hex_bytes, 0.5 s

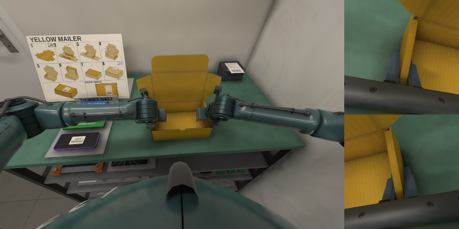R 144 458 406, -4 83 56, 100 0 7, 9. L -80 457 394, -4 83 56, 100 0 7, 9. Base. Head 3 47. Camera 1259, 0 73 68, 100 0 0

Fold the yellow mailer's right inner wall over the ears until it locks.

8C082440380D7F7809C728417D94867F57F7808A82800800800800800
